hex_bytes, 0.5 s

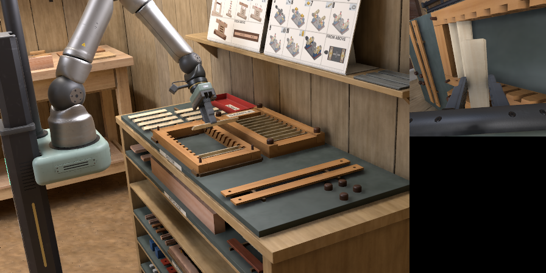R -21 528 1665, 25 80 -55, -33 60 72, 33. Base. Camera 640, -3 33 94, 100 8 0

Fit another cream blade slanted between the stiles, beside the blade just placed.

9FA57AB7BA9C7F480DFFF800800800
